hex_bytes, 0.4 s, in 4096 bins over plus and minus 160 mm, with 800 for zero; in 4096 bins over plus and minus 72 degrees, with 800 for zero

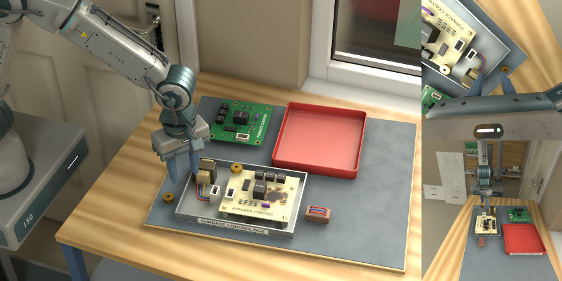R -111 1036 1059, -1 100 0, -87 -1 -50, 38. Base. Camera 1122, -3 67 74, 100 5 0

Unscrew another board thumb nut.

82A6457E68077FFC84A69800800800
